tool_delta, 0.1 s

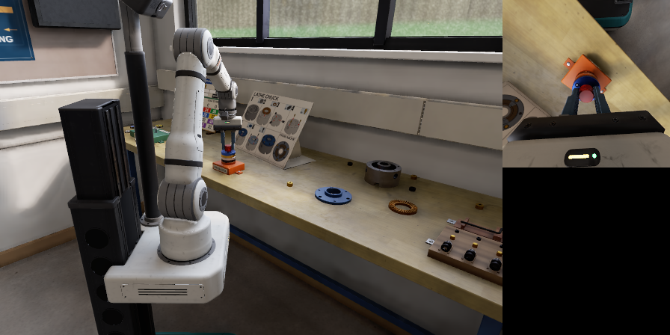R -92 396 1253, 0 100 0, -100 0 -4, 27. Base. Camera 1357, 0 36 93, 100 -1 0

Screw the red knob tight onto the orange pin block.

R500500500500500474515 B500500500
